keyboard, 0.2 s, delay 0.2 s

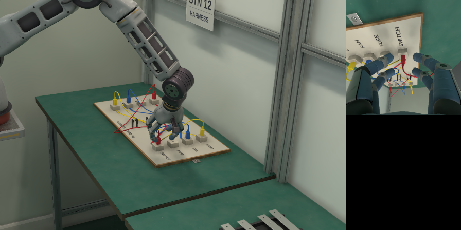R -8 723 1539, -17 88 45, -94 -1 -34, 39, tips 18 -27 146, 18 27 146, -18 27 146, -18 -27 146. Base. Camera 817, 1 39 92, 100 -4 0

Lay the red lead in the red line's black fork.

> z20 thumb 0 -15 4 index 0 15 4 middle 0 16 4 ring 0 -15 4
